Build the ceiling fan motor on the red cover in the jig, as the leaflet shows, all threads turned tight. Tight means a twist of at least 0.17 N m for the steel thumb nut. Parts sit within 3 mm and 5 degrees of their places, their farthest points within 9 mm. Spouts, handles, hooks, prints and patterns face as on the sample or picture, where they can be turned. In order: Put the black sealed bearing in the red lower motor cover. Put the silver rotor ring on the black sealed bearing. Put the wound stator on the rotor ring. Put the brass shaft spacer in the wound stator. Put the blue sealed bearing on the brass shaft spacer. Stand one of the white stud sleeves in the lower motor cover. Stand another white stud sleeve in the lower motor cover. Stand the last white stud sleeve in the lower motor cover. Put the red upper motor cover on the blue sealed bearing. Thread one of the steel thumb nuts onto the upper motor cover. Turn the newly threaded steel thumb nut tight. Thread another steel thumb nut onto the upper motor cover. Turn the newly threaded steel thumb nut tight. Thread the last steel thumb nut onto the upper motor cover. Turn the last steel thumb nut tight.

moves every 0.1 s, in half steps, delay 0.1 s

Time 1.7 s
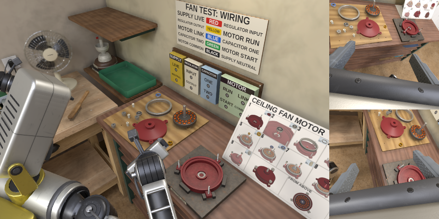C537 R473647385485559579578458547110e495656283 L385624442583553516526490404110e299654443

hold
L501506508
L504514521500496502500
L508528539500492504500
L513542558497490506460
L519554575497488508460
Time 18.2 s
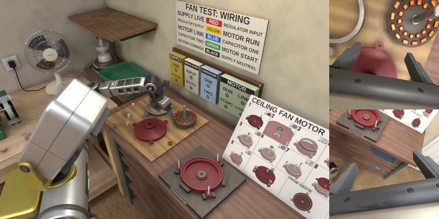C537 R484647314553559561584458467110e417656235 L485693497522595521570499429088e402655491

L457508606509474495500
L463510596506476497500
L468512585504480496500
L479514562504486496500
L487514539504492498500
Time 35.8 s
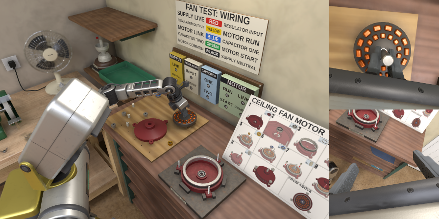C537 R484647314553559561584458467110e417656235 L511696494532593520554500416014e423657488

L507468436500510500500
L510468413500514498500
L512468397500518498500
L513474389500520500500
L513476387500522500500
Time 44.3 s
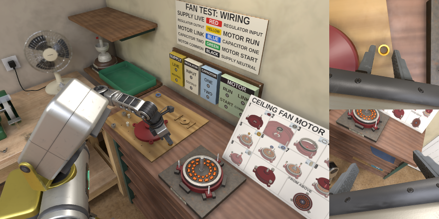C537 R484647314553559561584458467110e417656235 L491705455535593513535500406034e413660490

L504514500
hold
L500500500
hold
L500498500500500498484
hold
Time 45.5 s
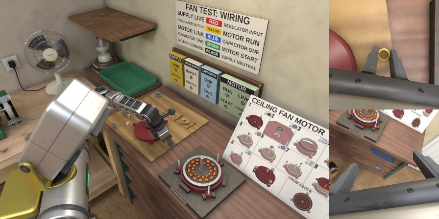C537 R484647314553559561584458467110e417656235 L492706456536593513535499406022e414659490

L518442464500508502500
L529436443502510500500
L536436430502514500500
L540440420500516500500e584476470
L542444418500516500500
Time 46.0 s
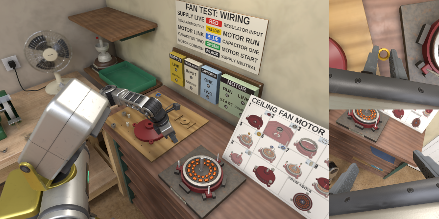C537 R484647314553559561584458467110e417656235 L499690442536593510526500403022e431656485

L542448416500516500500
L542452414500516500500
L544454413500516500500
L544458415498516498500
L539466422498512498500
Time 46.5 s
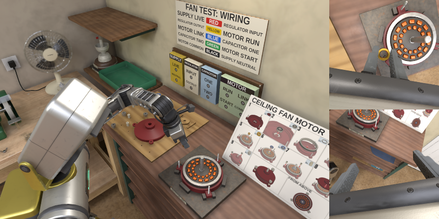C537 R484647314553559561584458467110e417656235 L510677419537593505511500401022e452649471

L532476433500510500500
L524490452
L516502470500504498500
L508504487
hold
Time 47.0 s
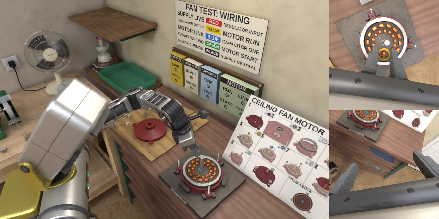C537 R484647314553559561584458467110e417656235 L517673406538593502505500400022e460647462

hold
L514502502
L528506501
L526514501
L518520500
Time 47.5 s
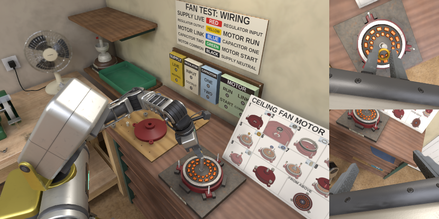C537 R484647314553559561584458467110e417656235 L521674406538593502505500400022e461647460

L508522501
L502524500
L500536500
L500550500
L500560500
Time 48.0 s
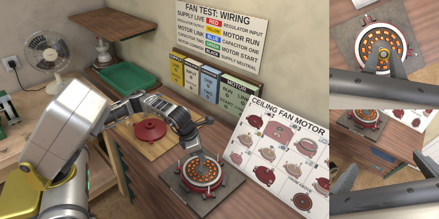C537 R484647314553559561584458467110e417656235 L522682406538593502505500400022e461652461

L500560500
L500548500
L500532500
L500516500
hold
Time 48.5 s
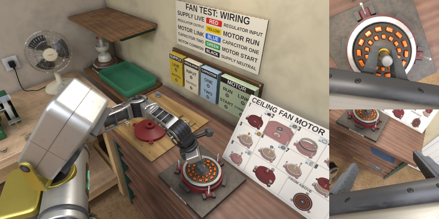C537 R484647314553559561584458467110e417656235 L522694406538592502505500400022e460657462

hold
L500500500500500502510
L500500500500500502508
hold
L500500500
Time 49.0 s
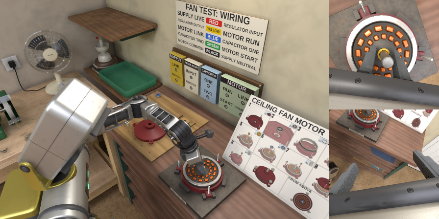C537 R484647314553559561584458467110e417656235 L522695406537593502505500400030e460657462

L498494500
L494484499
L483474504500498498500
L471472511500496498500
L458476531500492500515
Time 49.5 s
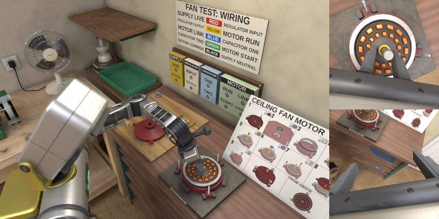C537 R484647314553559561584458467110e417656235 L519690407538592502506500400030e459655464

L453480557500488500500
L452484581500484498500e438490563
L455488595500482498500
L458494602500482498500
L462498604500480498500
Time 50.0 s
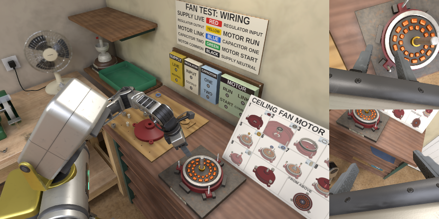C537 R484647314553559561584458467110e417656235 L507686428539592508520500402045e442654479

L464498604500478498500
L464498604502478498500
L465500607502478498500
L467502607502478496500
L467502607502476496500
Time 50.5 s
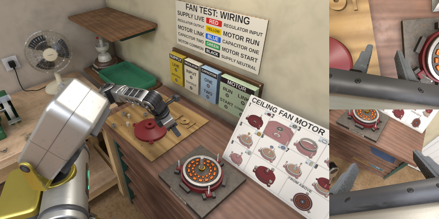C537 R484647314553559561584458467110e417656235 L497686456539590517540500408045e420655489

L467502607502476498500
L469502607502476498500
L469504607502476496500
L469506607502476496500
L469506607502476496500
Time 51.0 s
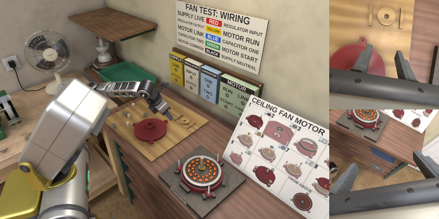C537 R484647314553559561584458467110e417656235 L489687485537589527559500419045e401654491

L471506607502476498500
L471506609502476498500
L471508607502476496500
L471510607504476496500
L471510607504478498500
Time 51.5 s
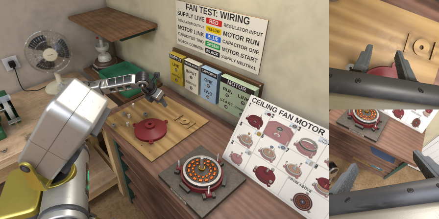C537 R484647314553559561584458467110e417656235 L481689514532587536575499434045e392653491

L473512608502480498500
L474514606502480498500
L476518606504480498500
L480522600504484498500
L486524589502486498500
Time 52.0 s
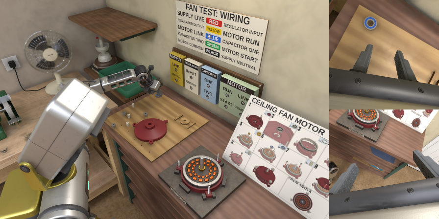C537 R484647314553559561584458467110e417656235 L474694543526586543586500449045e394654491

L490524569502488500500
L499524546502492500500e522502503
L503518525e512500501
Le504498500
hold
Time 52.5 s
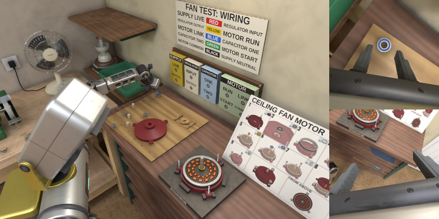C537 R484648314553559561584458467110e417656235 L473699554524586546589500454045e398655491

hold
hold
L504512504
L507522511
L508532515
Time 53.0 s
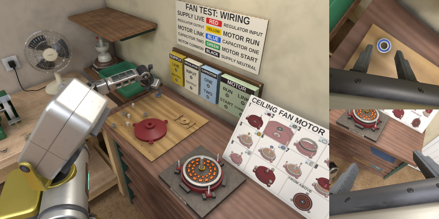C537 R484647314553559561584458467110e417656235 L474701555524586546589500454045e400656491

L510534517
L510530517
L507522513
L503512506
hold
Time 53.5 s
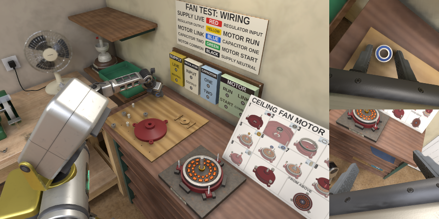C537 R484647314553559561584458467110e417656235 L475707559524586545589500454045e404658491

hold
hold
L500500500500500500484
hold
hold
hold
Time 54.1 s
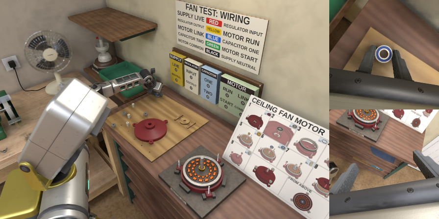C537 R484647314553559561584458467110e417656235 L476708559524586546589500454033e404658491

L500494500500500500494
L500482498
L504468486500502500500
L508462467500506500500
L515462441500510500500
L521462420500514500500
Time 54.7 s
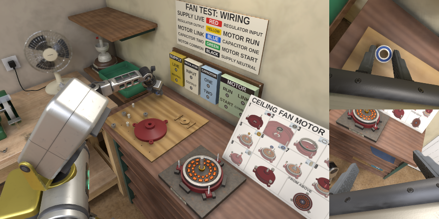C537 R484647314553559561584458467110e417656235 L477701554525586545587500451033e401656491

L525464406500518500500
L526468400500520500500
L526472398498522500500
L528474397498522500500
L528476395500524500500
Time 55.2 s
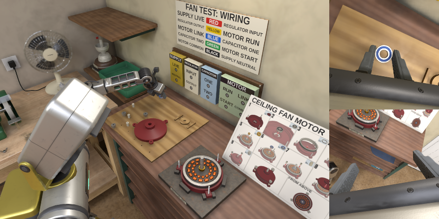C537 R484647314553559561584458467110e417656235 L483692528533586540577500437033e395654491

L528476395500524500500
L528478395498526500500
L528478395498526500500
L526478394500526500500
L526478394500526500500e532496502
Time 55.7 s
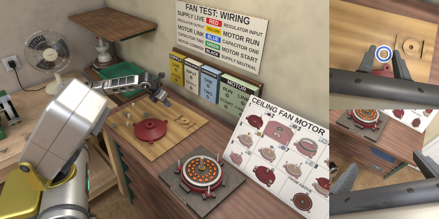C537 R484647314553559561584458467110e417656235 L491686500541585532561500421033e399654491

L526480396500526500500e538494500
Re498496500 L528482395500526500500e544494499
Re508508499 L528482395498526500500
L526480394498526502500
L526480394500526500500
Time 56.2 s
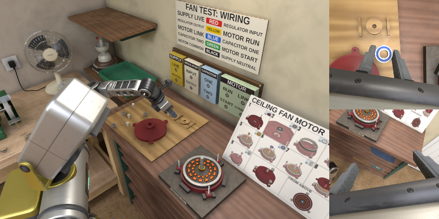C537 R484647314553559561584458467110e418656235 L498681472548585521540500409033e411653491

L526482394500526500500
L526482394500526500500
L526482394500524500500
L526484394500522500500e574486472
L527484392498522500500
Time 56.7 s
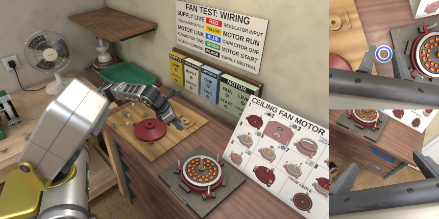C537 R484647314553559561584458467110e418656235 L505676443551586510518500402033e431651485

L524484394498522500500
L524486394500522500500
L524490400500518500500
L523494408500514500500
L519498428500512498500
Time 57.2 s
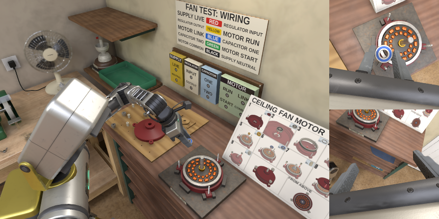C537 R484647314553559561584458467110e418656235 L512672415551586500500500400033e450648473

L512502451500508498500
L507504473498504500500
L503504490498502500500
L500502498
hold
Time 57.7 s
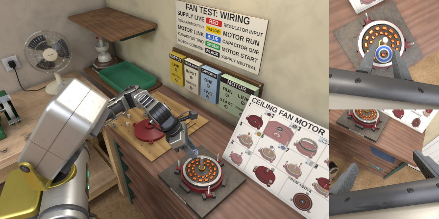C537 R484647314553559561584458467110e418656235 L514673406552586497494500400033e454648469

hold
L514502500
L528504499
L536506498
L536510498
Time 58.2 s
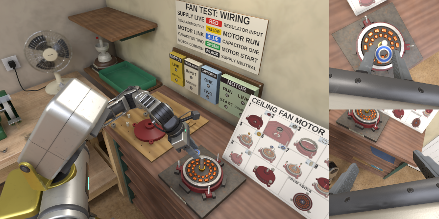C537 R484647314553559561584458467110e418656235 L518674406552586497494500400033e456649467

L524514499
L510520499
L502526500
L500532500
L500542500
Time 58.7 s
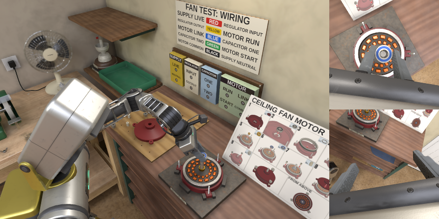C537 R484647314553559561584458467110e418656235 L522679405552585497494500400033e457652466

L498550500e495518505
L500544500
L500530500
L500514500
hold
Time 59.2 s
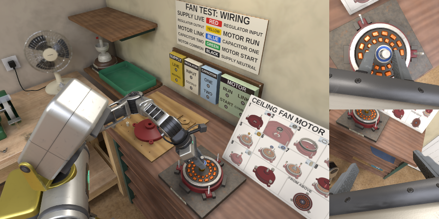C537 R484647314553559561584458467110e418656235 L522688405552585497494500400033e456656467

hold
hold
L500500500500500500510
L500500500500500500508
hold
L500498500
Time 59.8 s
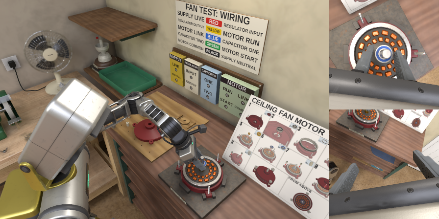C537 R484647314553559561584458467110e418656235 L522688405552585497494500400041e456656467

L500496500
L500486500
L500478500502500504500
L500484500502500516500
L500496500501500528500
L500502500502500534500
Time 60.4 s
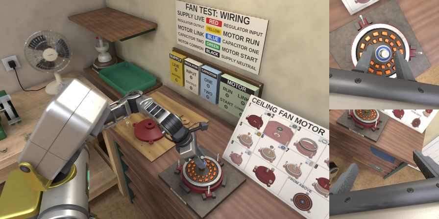C537 R484647314553559561584458467110e418656235 L522685406545589498495500400041e459653464

L498502500502500536479
L498502500502500536500
L498502502502500536500
L496502502502500536500
L496502500502500532500e521480462
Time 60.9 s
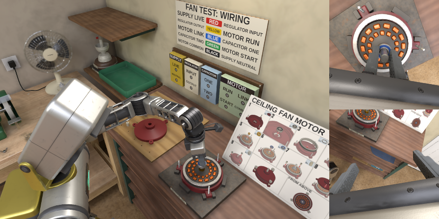C537 R484647314553559561584458467110e418656235 L522686406513599499494500400020e466649454

L498510500502500520500
L500516500e500492496
L500526500
L500530500
L500542502
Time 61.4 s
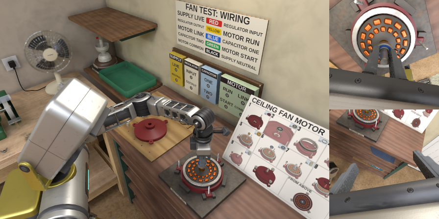C537 R484647314553559561584458467110e417656235 L521687405501600500494500400020e467647451

L500552502502500504500
L500562502
L500562502
L500554502500500504500
hold
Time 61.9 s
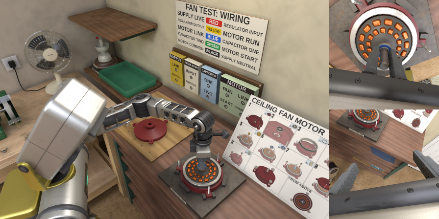C537 R483647314554559561584458467110e417656235 L521691405501600500494500400020e467649451

hold
hold
L500528502
L500512502500500502500
L500492500500500500500
L500468500
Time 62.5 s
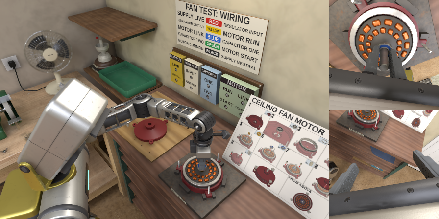C537 R484648314553559561584458467110e418656235 L521690406500600500494500400020e467648451

L500444500
L498438504e499458494
L486450513500498498500e486456513
L471466527500494496504e474470537
L448480546498490496500
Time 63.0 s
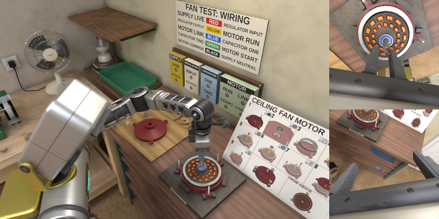C537 R484647314553559561584458467110e418656235 L518677408502600500496500400024e464639454

L432488563499486494500
L421494571501484492500
L417500575501482492500
L417506575501482492500
L417508575501480490500
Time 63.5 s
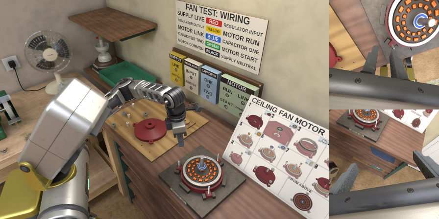C537 R484647314553559561584458467110e418656235 L498676427509600501511500401024e445641476

L417510577501480490500
L417510577501478490500
L419512577503478490500
L419514577503478490500
L419514577503478490500
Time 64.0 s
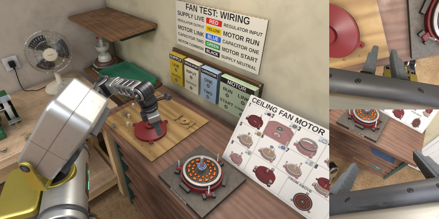C537 R484647314553559561584458467110e418656235 L476679447519598505530499405024e414647490

L419514577505478491500
L418518579505480493500
L420520579505480493500
L420520577505480493500e363526466
Re500498502 L420522577505480491500e369532450
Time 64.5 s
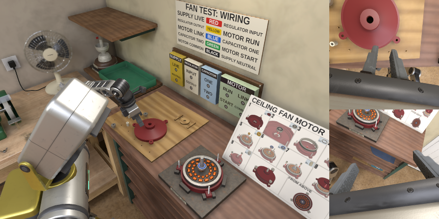C537 R484647314553559561584458467110e418656235 L454683468526596514548500412024e377653487

L422526580505480493500e380530442
L424528578505482493500e391526433
L433534573505484495500e411522435
L446538564504488496500e432516444
L468536547504492498500e462510465
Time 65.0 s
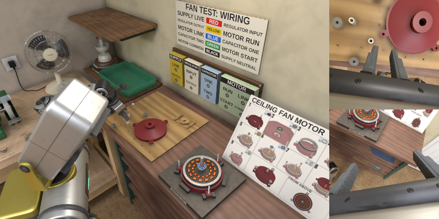C537 R484647314553559561584458467110e417656235 L436692488529593521561499420024e350660471

L487530527502494498500
L497518512
hold
hold
hold
L504510502
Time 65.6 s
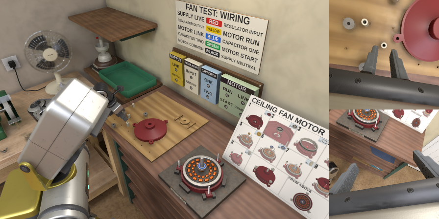C537 R484647314553559561584458467110e417656235 L434696491529593523563500422024e348661469

L507522505
L511534507
L511538509
L509534509
L507524507
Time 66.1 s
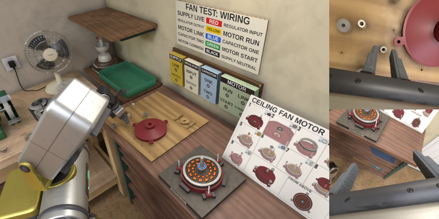C537 R484647314553559561584458467110e417656235 L436703493529593523563500422024e349659470

L504512502
L502504500
hold
hold
L500500500500500500485
hold
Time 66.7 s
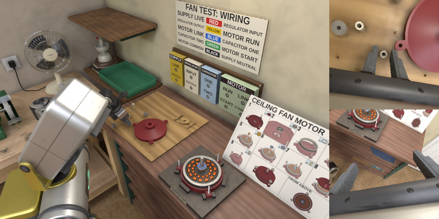C537 R484647314553559561584458467110e417656235 L437706494529593523563500422024e350659471

hold
hold
L500498500
L500486498
L505474495500502500500e505506505
L516468480500510500500e513506512
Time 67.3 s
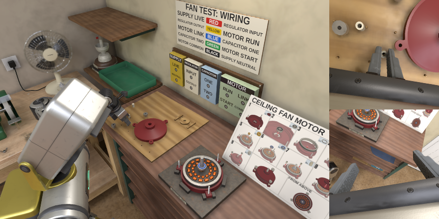C537 R484647314553559561584458467110e417656235 L437704493529593523563500422012e350660471

L533466462500516500500e525500523
L549466441500522500500e540494535
L561468427500528500500e555492545
Re498500500 L568474417500532500500
L571478414500534500500
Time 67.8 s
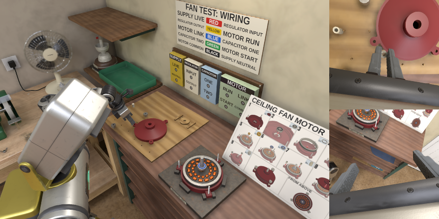C537 R484648314553559561584458467110e418656235 L449695479533593517546500411012e363658481

L568480415500536500500
L566484419500538500500
L564484421500538500500
L563484423498538500500
L561486423498538498500
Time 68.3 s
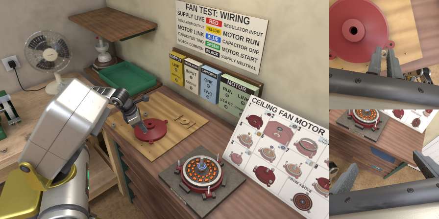C537 R484647314553559561584458467110e417656235 L467690457537593506514501401012e388652490

L559488424500538498500
L559488424500538500500e597478501
L559488424500536500500e595474495
L559488426500536498500
L557490426498538500500
